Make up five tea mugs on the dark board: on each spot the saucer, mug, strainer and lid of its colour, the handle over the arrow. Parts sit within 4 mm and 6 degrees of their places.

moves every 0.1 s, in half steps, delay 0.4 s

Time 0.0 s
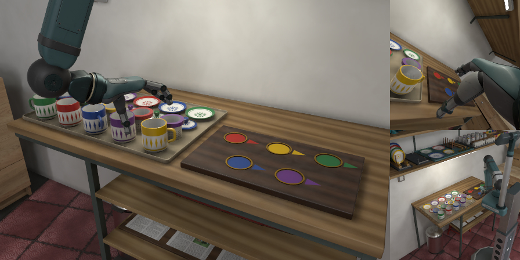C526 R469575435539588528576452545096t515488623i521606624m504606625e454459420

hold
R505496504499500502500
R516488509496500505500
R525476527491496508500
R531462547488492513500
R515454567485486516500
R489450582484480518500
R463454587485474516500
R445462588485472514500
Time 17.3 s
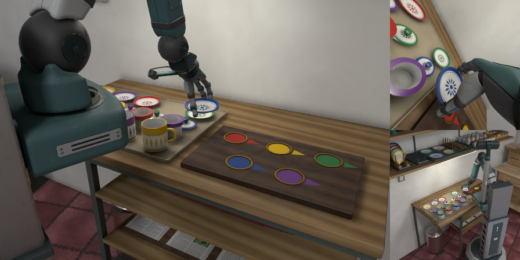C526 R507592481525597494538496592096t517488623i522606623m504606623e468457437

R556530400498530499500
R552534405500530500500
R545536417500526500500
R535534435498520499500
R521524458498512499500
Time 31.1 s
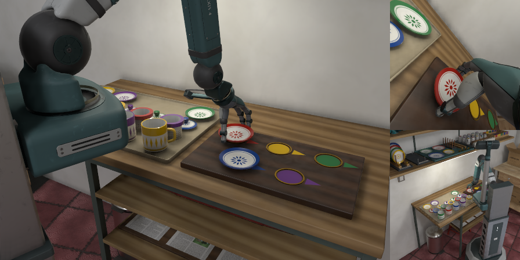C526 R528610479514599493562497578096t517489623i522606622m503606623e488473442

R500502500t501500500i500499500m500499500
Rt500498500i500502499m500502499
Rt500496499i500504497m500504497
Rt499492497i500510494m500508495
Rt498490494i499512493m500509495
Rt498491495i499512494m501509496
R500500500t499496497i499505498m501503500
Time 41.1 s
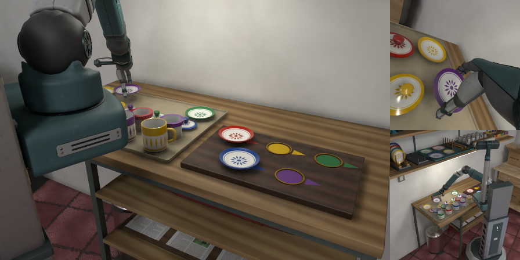C526 R433603562506600505490496599096t516487622i522605623m503605623e438483472

R578480417498516499500
R578484417500518500500
R578484417500520500500
R579486416498520499500
R579488416498520499500
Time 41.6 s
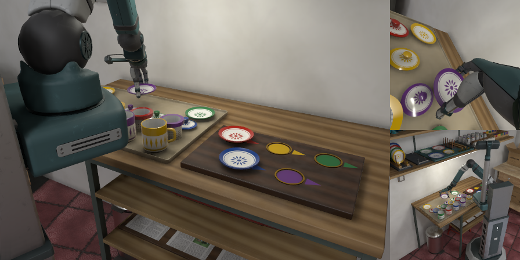C526 R452596541507600503503496600096t516487622i522605623m503605623e446470461

R579492416498522499500
R581494416498524499500
R581494416498524499500
R581494416498524499500
R581496414498526499500
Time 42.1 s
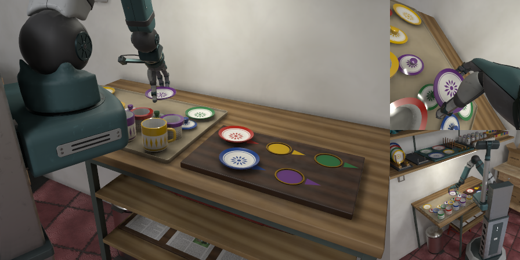C526 R473593517507600502523496597096t516488623i522604623m503605623e455461451

R581498414500528500500
R581500414501528498500
R583502415499528497500
R583504415498530499500
R582506412498530499500
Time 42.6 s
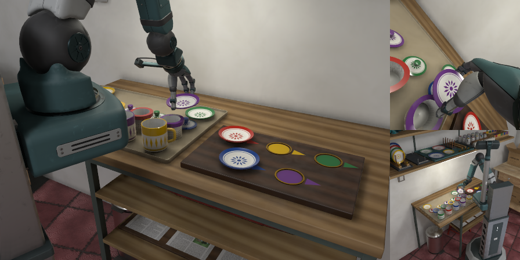C526 R491591498507600500543497590096t516488623i522604623m503605623e463457441

R582506412498530499500
R582508412500530500500
R582510412500532500500
R582512412498530499500
R582514412499528497500
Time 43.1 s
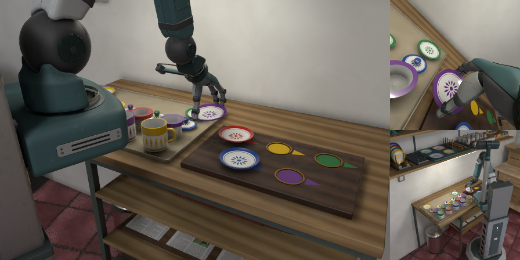C526 R511592476507600498565497576096t516488623i522604623m503605623e473457432

R580516412499528497500
R579518414500528500500
R580522412500528500500
R579524414498526499500
R574524416498524499500
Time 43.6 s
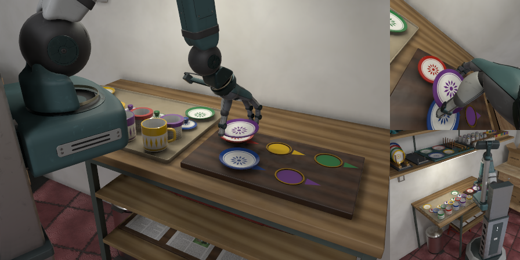C526 R531596454506600496583497556096t516488623i522604623m503605623e484460423

R562524429499520497500
R549522444499516497500
R532516464
R517508480500504500500
R507504492500502500500
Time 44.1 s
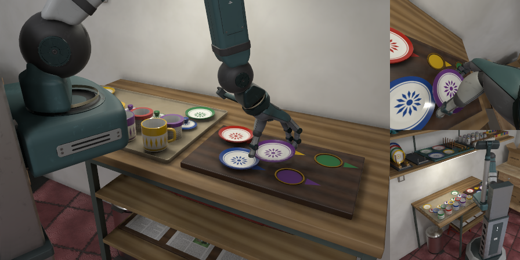C526 R550601434505600495594497535096t516488623i522604623m503605623e496467414

R504502495
hold
hold
hold
R500504500501502503500
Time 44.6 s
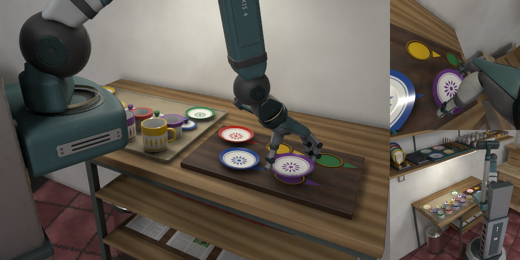C526 R556605427505600494596497529096t516488623i522604623m503605623e499469412

R502510501503504505500
R502518501502504507500
R503524503502504507500
R501522503
R500514500
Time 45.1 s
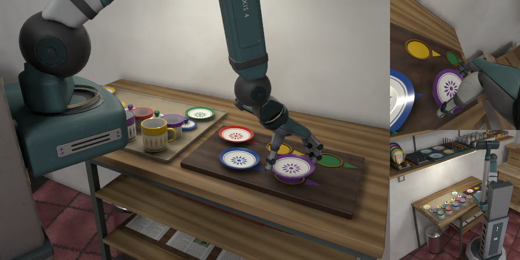C526 R556606427503600495596498527096t516488623i522604623m503605623e500470412

R500506500499500502500
hold
R500504500500500500500
R498502499
hold
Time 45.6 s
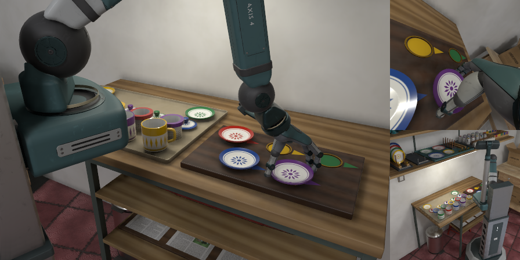C526 R557610427499600496597502526096t516488623i522604623m503605623e502473413

Rt500507502i500497501m500496501
Rt500502500i500499500m500499500
Rt500499500i500501500m500501500
Rt500497499i500503500m500503500
Rt500495499i500505500m500505500
R500490500t500489494i500512495m500511497
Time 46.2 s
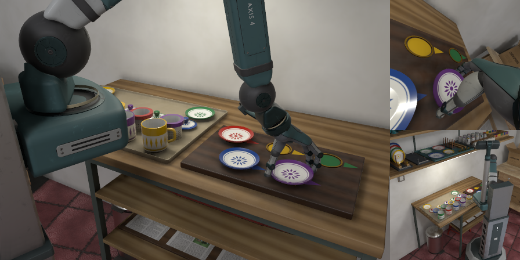C526 R557610427499600496597502526096t516487623i522605623m503605623e502473413

R500478500t499493496i499507496m501508497
R500478500t499497498i499502498m501504499
R500484500i499502498
R500492500m500498501
R500496500t500502500
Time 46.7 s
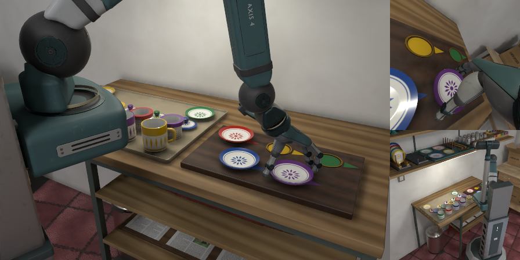C526 R556609427499600496597502526096t516479619i522614621m503613621e501472412

Rm500499500
R500498500
hold
hold
R494492506500498500500
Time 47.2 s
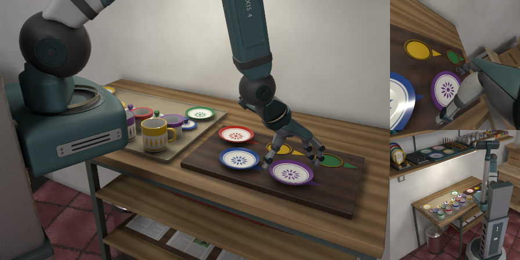C526 R556606427499600496597502526096t515480619i521612622m504614621e500470412

R482486517500494500500
R463480537500488500500
R445476556500484500500
R432476569500480500500
R426478577500476500500
R421480584500472500500
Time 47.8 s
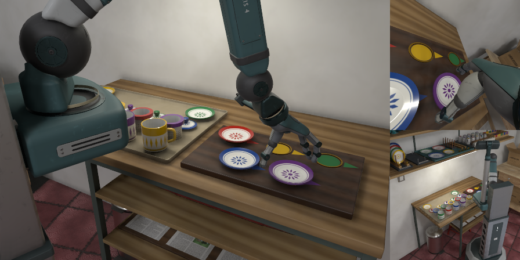C526 R553603431500600496595502530096t515480619i521612622m504614621e497467414

R419482586500472500500
R417482585500470500500
R417484585500470500500
R417486585502470501500
R418488588502468501500
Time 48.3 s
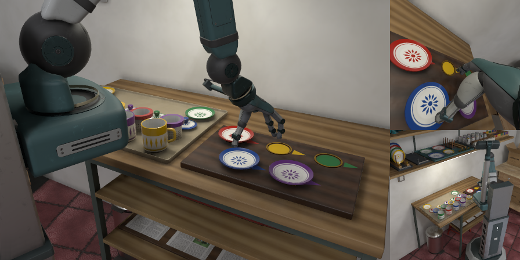C526 R534597450502600495586501550096t515480619i521612622m504614621e485460423

R416490589502468501500
R416492587502468501500
R416492587502468501500
R416492587502468501500
R414494588502468501500
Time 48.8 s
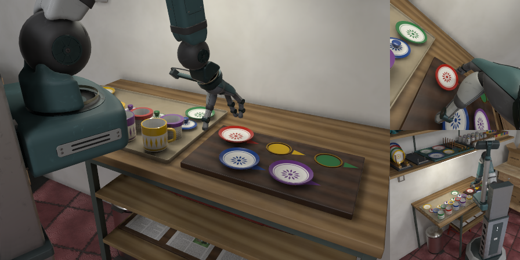C526 R513594471503600496569500572096t515480619i521612622m504614621e474457432

R414496587502468501500
R414498587502470501500
R414498587502470501500
R413498586502472501500
R413500586502472501500
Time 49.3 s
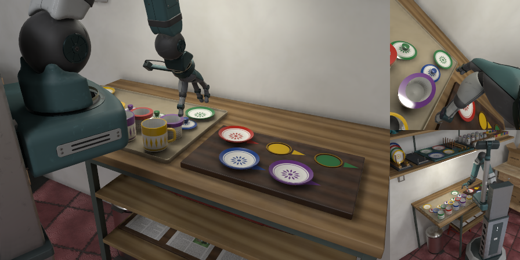C526 R492592492505600498546500589096t515480619i521612622m504614621e463457440

R413502586502474501500
R414502587502476501500
R415502585502476501500
R416504583502478501500
R414506582502478501500
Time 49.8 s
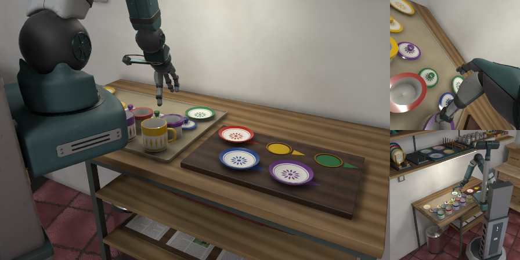C526 R468592516506600500520499598096t515480619i521612622m504614621e453460449

R413506584502480501500
R416506583502482501500
R418508581502482501500
R416508581502482501500
R416510581502484501500
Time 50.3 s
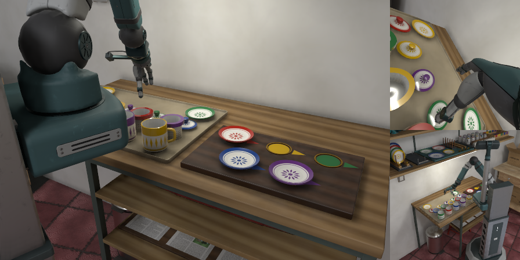C526 R449593536506600501502499600096t515480619i521612622m504614621e444466459

R418512581502486501500
R418514581502486501500
R419514579502486501500
R419516579502488501500
R421518580504488501500
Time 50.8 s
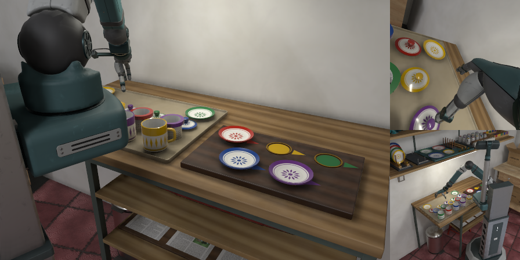C526 R428596557506600502487498599096t515480619i521612622m504614621e435478469

R424520577504490501500
R436520564502492501500
R449518549502492501500
R469512532
R485506516
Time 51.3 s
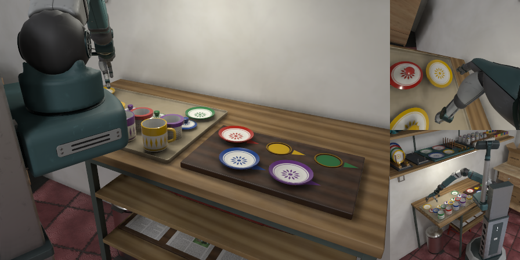C526 R407600578506600504476498597096t515480619i521612622m504614621e425497478

R494502506
hold
hold
R500500500
hold
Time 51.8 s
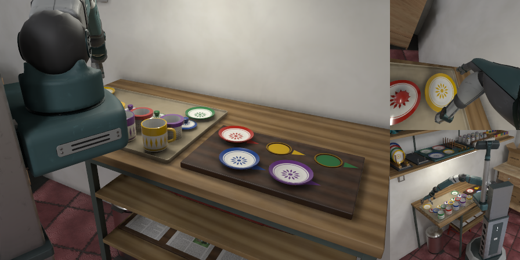C526 R399603586506600505473497596096t515480619i521612622m504614621e422508481

hold
R500508500
R500516500
R501530498
R501538498
R500540500
R500536500
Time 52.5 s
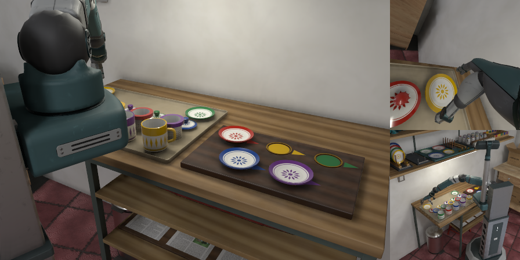C526 R399605586506600505473497596096t515480619i521612622m504614621e422509481

R500524500
R500512500
hold
R501502498
hold
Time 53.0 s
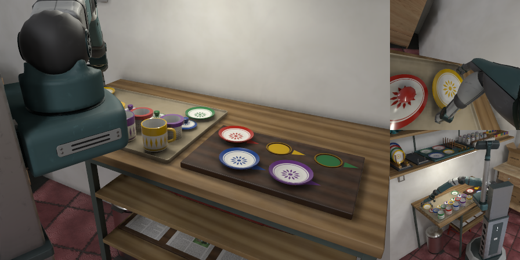C526 R399614586506600505473497596096t515480619i521612622m504614621e422516482

hold
Rt500502501i501496502m500497502
Rt500508503i501498501m500494501
Rt501505502i501497501m500494501
Rt501507503i501498501m500494501
Rt501508503m500494501
Ri501501500m500494501
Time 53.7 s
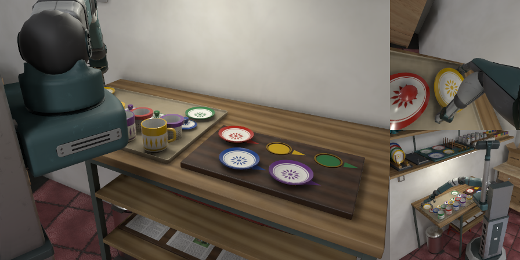C526 R399614586505600505473497596096t515481619i521610622m504612622e422517482

Rt501509503m500494501
Rt501509503
Rt501510503
hold
hold
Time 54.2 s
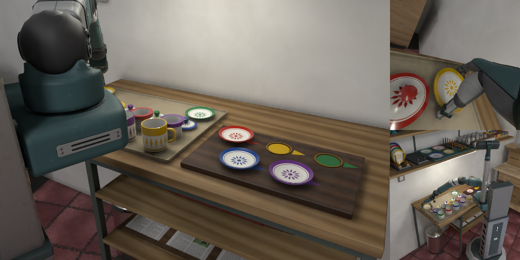C526 R399614586506600505473497596096t516486622i523609623m504605623e422516482

R502496501
R502490501
R500480500
R500472500
R500476500
R500484500
R500490500
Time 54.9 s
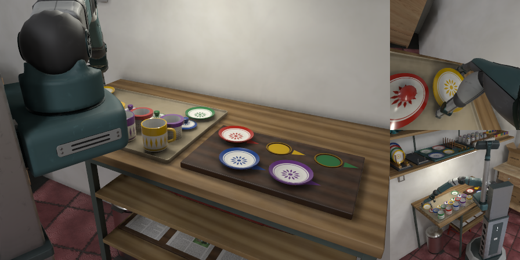C526 R399611586505600505473497596096t517487623i523609623m504606623e422515482

R500492500
hold
hold
hold
R511492491
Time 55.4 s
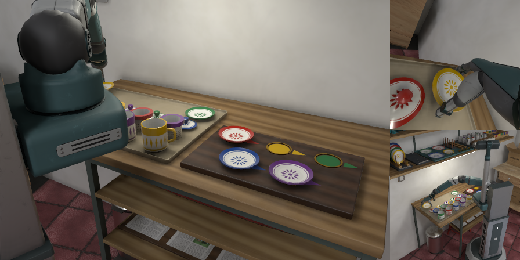C526 R399608586505600505473497596096t517488623i523609623m504606623e422512482

R524484482500502500500
R544478466500506500500
R561474452499510502500
R577472440499514502500
R586472432499514502500
R589474429499514502500
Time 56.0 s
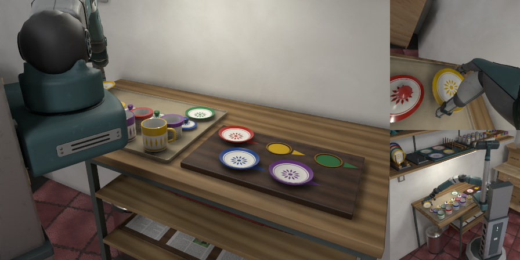C526 R402606583506600505474497596096t517488623i523609623m504606623e424505480

R591478430497516501500
R593480430497518501500
R593482430497518501500
R593484429499518502500
R593488429500518500500
